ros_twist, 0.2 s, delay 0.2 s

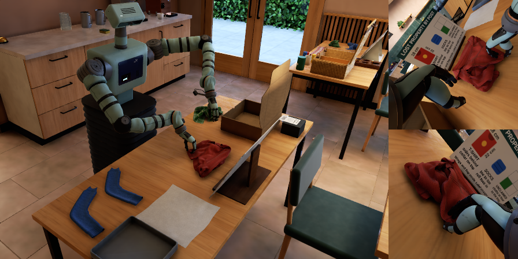R 493 12 14, 0 0 -100, 100 1 0, 18, tips 12 24 105, 18 54 106, 4 55 105. L 518 191 147, 0 1 -100, -87 50 0, 36, tips 13 -15 104, 17 -64 106, 4 -64 106. Base. Camera 1300 -1157 968, -48 72 -50, 82 57 2

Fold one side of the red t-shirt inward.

right_twist: {linear: {x: 0.005, y: 0.001, z: -0.002}, angular: {x: 0.00, y: 0.00, z: 0.00}}
right_gripper: {position: 0.001}
right_thumb: {thumb_x: 0.000, thumb_y: 0.019, thumb_z: 0.000}
right_index: {index_x: 0.000, index_y: -0.013, index_z: 0.002}
right_middle: {middle_x: 0.000, middle_y: -0.016, middle_z: 0.000}
left_twist: {linear: {x: 0.000, y: 0.000, z: 0.000}, angular: {x: 0.00, y: 0.00, z: 0.00}}
left_gripper: {position: 0.037}
left_thumb: {thumb_x: 0.000, thumb_y: 0.000, thumb_z: 0.000}
left_index: {index_x: 0.000, index_y: 0.000, index_z: 0.000}
left_middle: {middle_x: 0.000, middle_y: 0.000, middle_z: 0.000}
cmd_vel: {linear: {x: 0.000, y: 0.000}, angular: {z: 0.00}}
